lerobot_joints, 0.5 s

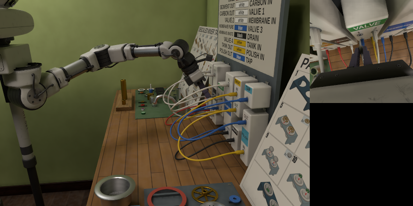R joints -49 105 89 81 -87 -68 -36, 929 78 191, 52 0 -86, 0 -100 0, 11. Torso joints 636. Base. Camera 659 -950 505, 5 95 -31, 100 -6 -4
{"j1.pos": -49.4, "j2.pos": 105.0, "j3.pos": 88.6, "j4.pos": 81.2, "j5.pos": -87.0, "j6.pos": -67.7, "j7.pos": -35.6, "grip.pos": 10, "t1.pos": 636.2, "forward.pos": 0.0, "left.pos": 0.0, "turn_left.pos": 0.0}

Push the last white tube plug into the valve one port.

{"j1.pos": -47.3, "j2.pos": 105.6, "j3.pos": 89.4, "j4.pos": 78.2, "j5.pos": -88.0, "j6.pos": -67.5, "j7.pos": -34.5, "grip.pos": 0, "t1.pos": 636.2, "forward.pos": 0.0, "left.pos": 0.0, "turn_left.pos": 0.0}
